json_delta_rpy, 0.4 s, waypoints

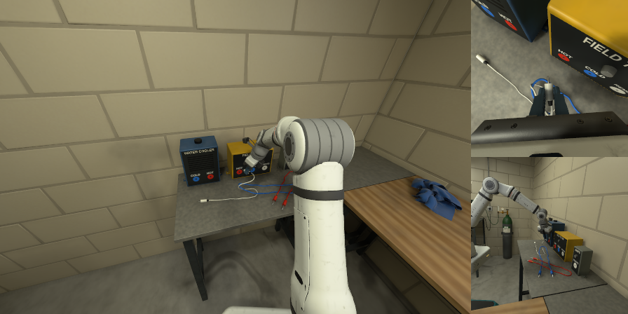R 658 113 985, 22 31 -93, 81 -59 0, 14. Base. Camera 13 153 1488, 84 3 -54, 4 -100 0

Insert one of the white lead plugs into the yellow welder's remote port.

{"arm": {"position": {"x": 35.3, "y": -99.0, "z": -27.4}, "rotation": {"roll": -0.2, "pitch": 0.0, "yaw": -25.6}, "grip": 0.00}, "base": {"forward": 0.1, "left": 0.0, "turn_left": 0.0}}
